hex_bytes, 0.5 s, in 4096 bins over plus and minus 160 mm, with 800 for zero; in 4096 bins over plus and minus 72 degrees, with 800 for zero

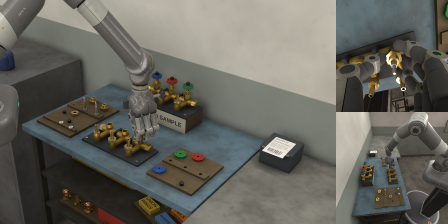R -81 847 1392, 0 100 0, 53 0 -85, 29, tips 0 -23 176, 30 11 175, 0 28 180, -30 11 175. Base. Camera 917, 1 48 88, 100 -2 0

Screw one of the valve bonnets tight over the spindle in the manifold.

8048058057FD80282FCBA80072F84580081E80080091D84F80081E800800800800
